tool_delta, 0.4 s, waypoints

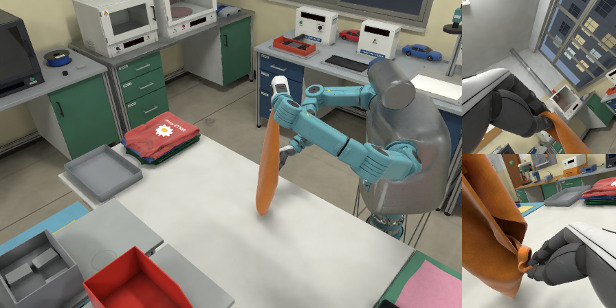R 143 1057 1263, -26 53 -80, -95 0 31, 0, tips 15 44 124, 22 55 126, 5 44 121. L 133 637 1194, -9 64 76, 7 77 -64, 0, tips 14 -37 125, 21 -48 125, 4 -47 125. Base. Camera 1204, -3 60 80, 100 4 0

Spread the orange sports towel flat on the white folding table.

R500500501499499501500t504529484i497478490m499498500 L500501499499500499500t504467484i497521490m501509495 B500500500
